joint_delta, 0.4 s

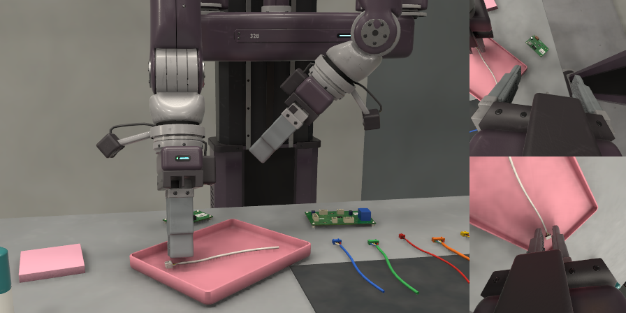R joints 12 17 89 67 -7 -12 -95, 383 -249 28, 32 -4 -95, 95 2 31, 19. L joints -31 38 37 106 -85 -42 -1, 238 -96 126, -31 -59 -74, -89 45 2, 94. Torso joints 859. Camera 995 -304 285, -95 20 -22, 20 98 0

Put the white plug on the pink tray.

R524412446644464498513540 L500470560456486501520500 T503
